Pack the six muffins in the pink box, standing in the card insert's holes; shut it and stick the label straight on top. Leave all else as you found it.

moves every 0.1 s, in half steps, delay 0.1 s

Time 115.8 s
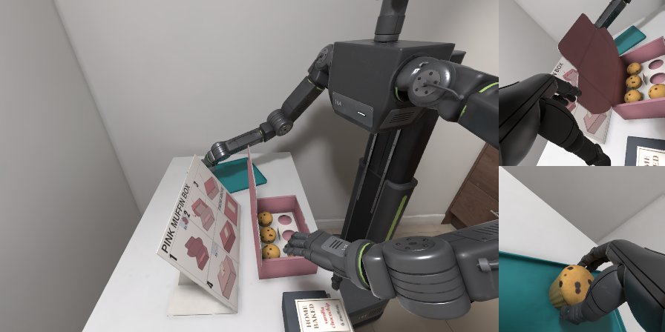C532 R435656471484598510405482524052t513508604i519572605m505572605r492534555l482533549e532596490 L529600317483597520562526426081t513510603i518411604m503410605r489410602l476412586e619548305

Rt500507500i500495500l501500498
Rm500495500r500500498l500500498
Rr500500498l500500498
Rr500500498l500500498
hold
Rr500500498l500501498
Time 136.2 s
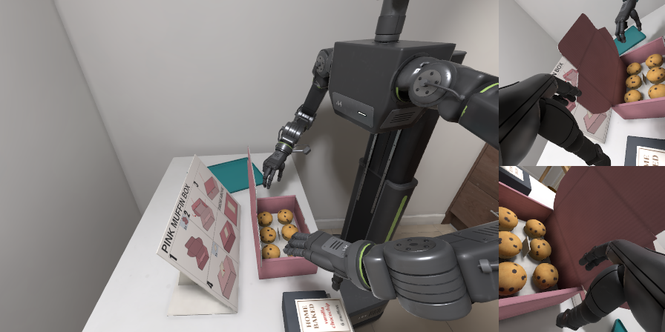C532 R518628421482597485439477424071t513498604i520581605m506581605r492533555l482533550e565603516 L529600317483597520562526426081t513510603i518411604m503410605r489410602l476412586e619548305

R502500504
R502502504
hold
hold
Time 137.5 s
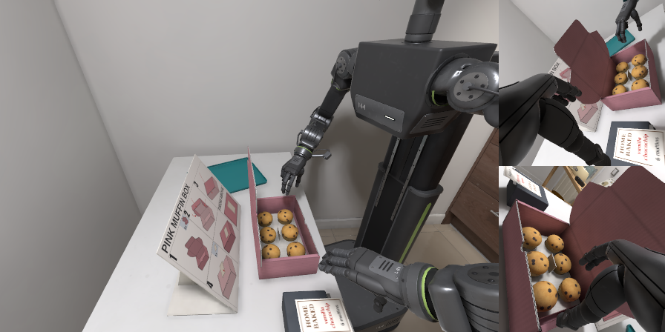C532 R540628408482597485438477425071t513498604i520581605m506581605r492533555l482533550e588602502 L548599303484597520561526425081t513510603i518411604m503410605r489410602l476412586e638548290

B466543496
B472535496
B481524497
B490512498
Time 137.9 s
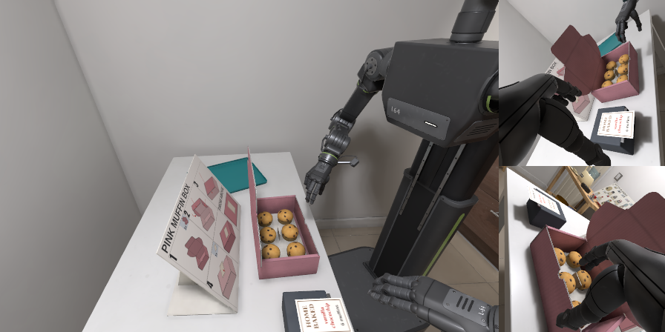C532 R555628398482597485437477426071t513498604i520581605m506581605r492533555l482533550e604602492 L563600293484596521560526424081t513510603i518411604m503410605r489410602l476412586e651548279

hold
hold
hold
hold
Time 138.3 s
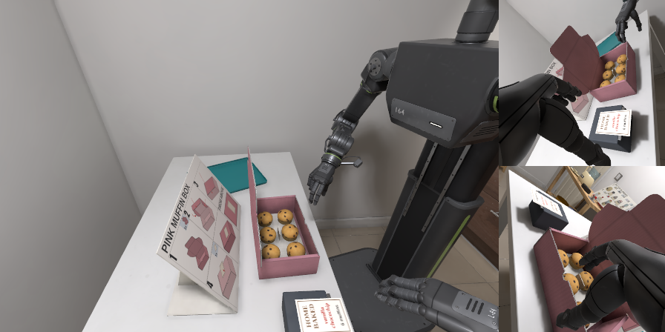C532 R554628398482597485437477426071t513498604i520581605m506581605r492533555l482533550e605602491 L562599293484597520560526424081t513510603i518411604m503410605r489410602l476412586e652548279

hold
hold
hold
hold
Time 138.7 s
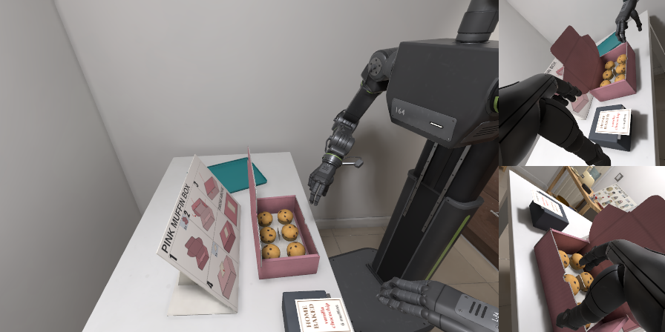C532 R555628397482597485437477426071t513498604i520581605m506581605r492533555l482533550e605602491 L563600292484597520560526424081t513510603i518411604m503410605r489410602l476412586e652548278

hold
hold
R502498502
R502498502
L500498506t500499500i500501500m500502500r501502500l500501501
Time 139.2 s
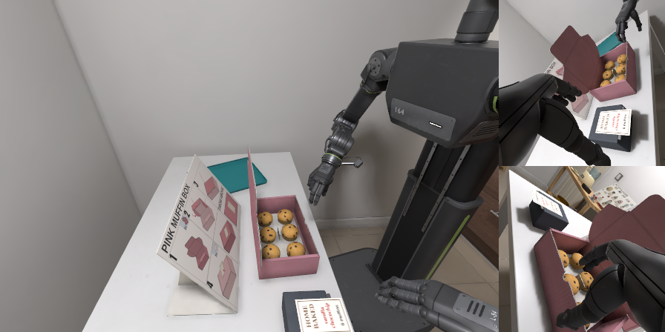C532 R555628398482597485437477426071t513498604i520581605m506581605r492533555l482533550e605602491 L563600293484597520560526424081t513510603i518411604m503410605r489410602l476412586e652548278

R492494518498500502500 L484488532502492506500t500493501i500507501m500507500r501508500l500505503
R480490536496500502500 L462476566506482514500t500488501i500512501m500512500r500512500l500509504
R470484552494500504500 L443464596508474520500t500492501i500507501m500512500r500511500l500509504
R466482560494500504500 L435460612510470524500t500494500i500505500m500505500r500504500l500506503
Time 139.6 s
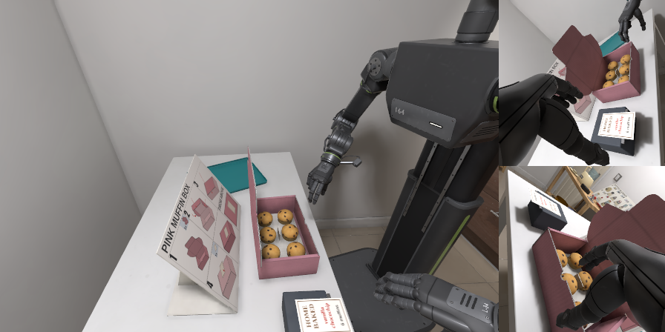C532 R553627400481597484437476426071t513498604i520581605m506581605r492533555l482533550e604600495 L559598298479596521563529428069t513501604i518421605m503420605r490420602l477419589e652548278

R466482562494498504500 L433460616510468524500t500497500i500501500r500504500
R466482562494498504500 L431460616512468526500t500483500i500508500m500503500
R466482560494500504500 L433458614512468526500t500498500i500502500m500502500
R466482558494500504500 L433458614512470526500t500489500i500506500m500504500
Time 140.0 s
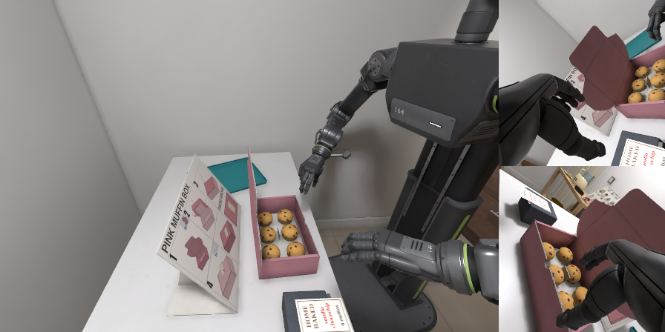C532 R547624410480596480438472427071t513498604i520581605m506581605r492533555l482533550e601592505 L547592316464591520570541442053t513491605i518426606m503424605r490425602l477423591e649552279

R466482558494500504500 L433456618512472526500t500506500i500499500m500501500
R466482560494500504500 L433456622512472528500
R464482560494500504500 L431456620512470528500m500499500
R464482560494500504500 L431456614512466528500
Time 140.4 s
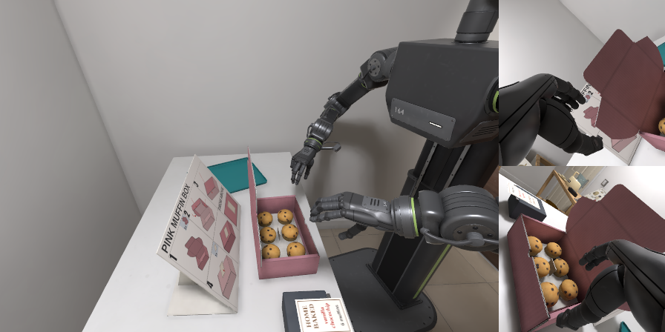C532 R541622419478595477439468428071t513498604i520581605m506581605r492533555l482533550e600583514 L535585335449584518572553455056t513494605i518426606m503426605r489425602l477423591e639568284

R466482560492498504500 L435458604512464528500
R466482560 L439462596512464528500
R466482560494500504500 L447464588512462528500
R466480560494500504500 L454468580512462528500
